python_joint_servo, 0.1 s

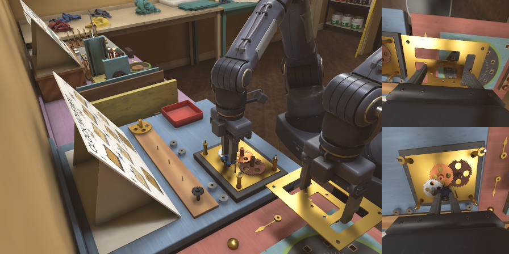R joints -40 39 -23 89 -5 62 24, 477 -49 66, 0 0 -100, -1 100 0, 20. L joints -44 22 -45 101 -5 63 4, 431 209 104, 0 0 -100, -1 100 0, 88. Torso joints 453. Base. Camera 835 442 553, -38 -74 -55, -87 48 -5
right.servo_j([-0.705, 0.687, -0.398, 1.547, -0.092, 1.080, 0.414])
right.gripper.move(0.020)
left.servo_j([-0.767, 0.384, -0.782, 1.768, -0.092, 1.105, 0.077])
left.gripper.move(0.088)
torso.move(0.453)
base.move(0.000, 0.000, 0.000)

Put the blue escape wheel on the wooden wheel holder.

right.servo_j([-0.700, 0.692, -0.397, 1.556, -0.092, 1.063, 0.412])
left.servo_j([-0.769, 0.383, -0.782, 1.766, -0.093, 1.108, 0.078])
left.gripper.move(0.078)
